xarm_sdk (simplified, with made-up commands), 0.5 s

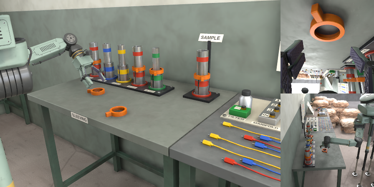R 708 206 51, 7 -64 -76, 99 11 0, 87. Base. Camera -59 -757 412, 71 62 -34, 65 -76 -5
arm.set_servo_cartesian([708.2, 206.1, 50.7, -179.9, 40.3, 96.4])
arm.set_gripper_position(615)
base.move(0.0, 0.0, 0.0)

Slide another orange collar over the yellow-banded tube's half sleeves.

arm.set_servo_cartesian([708.4, 206.1, 22.2, -180.1, 39.8, 96.2])
